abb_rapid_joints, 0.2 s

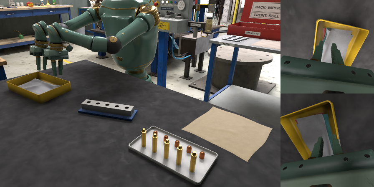R joints 84 11 -61 67 92 -119 -12, 660 -86 96, 19 -2 -98, -97 -14 -18, 23. L joints 81 5 -56 68 91 -132 15, 640 65 98, 17 10 -98, 97 15 18, 23. Torso joints 194. Base. Camera 1091 1106 486, -65 -63 -44, -70 72 0
T_ROB_R: MoveAbsJ [83.9,10.5,-60.7,67.2,91.5,-119.1,-11.7], vmax, fine, tool0;
T_ROB_R: g_MoveTo 23.3;
T_ROB_L: MoveAbsJ [80.7,4.9,-55.9,68.3,90.7,-132.2,14.6], vmax, fine, tool0;
T_ROB_L: g_MoveTo 23.2;
Set_torso [193.5];
Set_base [0.0,0.0,0.0];

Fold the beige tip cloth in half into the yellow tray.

T_ROB_R: MoveAbsJ [83.6,10.0,-63.0,73.1,97.2,-124.3,2.3], vmax, fine, tool0;
T_ROB_R: g_MoveTo 24.8;
T_ROB_L: MoveAbsJ [78.5,11.0,-55.5,77.3,97.8,-136.7,15.0], vmax, fine, tool0;
T_ROB_L: g_MoveTo 24.6;
Set_base [0.0,-0.1,0.0];
